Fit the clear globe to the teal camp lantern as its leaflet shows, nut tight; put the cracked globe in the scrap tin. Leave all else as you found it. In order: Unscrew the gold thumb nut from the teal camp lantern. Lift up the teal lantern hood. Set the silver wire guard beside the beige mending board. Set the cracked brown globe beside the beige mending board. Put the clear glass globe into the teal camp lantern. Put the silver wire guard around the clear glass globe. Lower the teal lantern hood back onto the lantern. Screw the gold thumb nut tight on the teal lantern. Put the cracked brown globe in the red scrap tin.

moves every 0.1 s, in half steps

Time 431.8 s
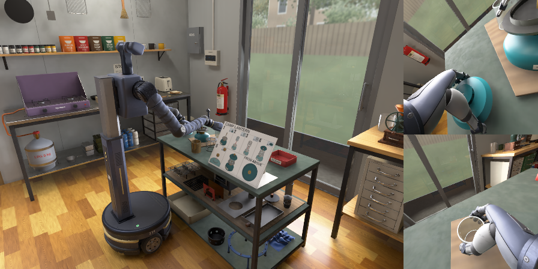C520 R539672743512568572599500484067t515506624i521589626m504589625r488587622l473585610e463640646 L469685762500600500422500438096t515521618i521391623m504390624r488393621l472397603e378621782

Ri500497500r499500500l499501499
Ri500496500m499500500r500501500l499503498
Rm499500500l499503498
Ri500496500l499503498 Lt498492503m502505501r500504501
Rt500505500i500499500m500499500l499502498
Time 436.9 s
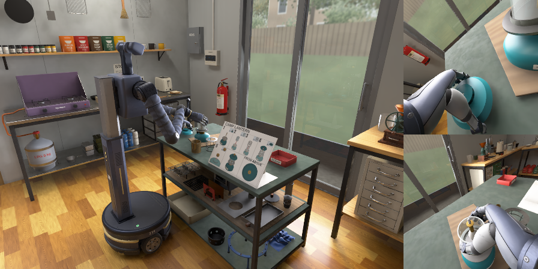C520 R503649729529569566592499460064t515508624i521585626m504588625r487587622l472583609e453646633 L469685762500600500422500438096t515521618i521391623m504390624r488393621l472397603e378622782

R500500500
hold
Rt500509500i499495500m501497500
Rt500503500i500498500m500499500r500499500
Rt500499500i500501500m500501500r500501500l500501500
Rt500498500i500502500m500502500r500503500l500503500
Rt500497500i500504500m500504500r500504500
Rt500496500i500504500m500505500r500505500l500504500
Rt500488500i500512500m500511500r500511500l500512497
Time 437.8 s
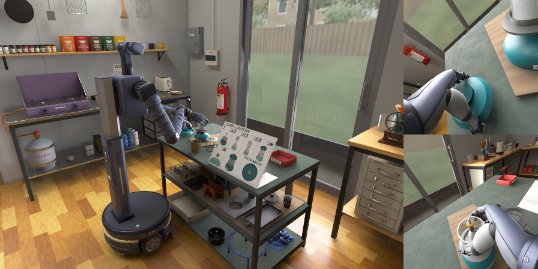C520 R503649729529569566592500460071t515504624i521589626m504592625r487591622l472587609e453647633 L469685762500600500421500438096t515521618i521391623m504390624r488393621l472397603e378622782

Rm500508500r500510500
Rl500509496
Rl500504498
hold
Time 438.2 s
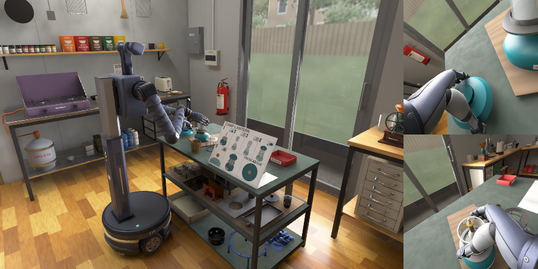C520 R503649729529569566592499460091t515493624i521600626m504600625r487601622l473598606e453647633 L469685762500600500421500438096t515521618i521391623m504390624r488393621l472397603e378622782

hold
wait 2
R500498498
R498486494
R496468490
